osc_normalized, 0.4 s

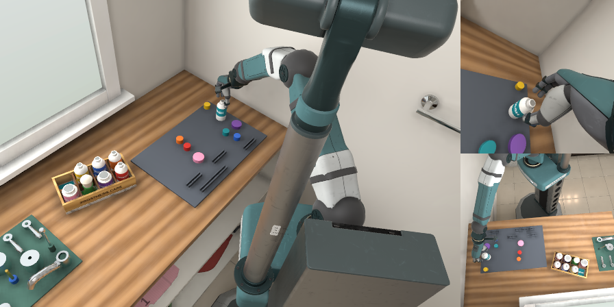R 679 298 106, 0 0 -100, 91 41 0, 51, tips 15 14 125, 24 80 126, 6 80 126. Base. Camera -402 282 1013, 67 -3 -75, 8 -99 11

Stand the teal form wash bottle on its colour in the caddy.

[0.002, 0.002, -0.177, 0.000, 0.000, 0.000, 0.30, 0.001, 0.035, 0.000, -0.001, -0.053, 0.000, 0.000, -0.048, 0.000, 0.000, 0.000, 0.000]
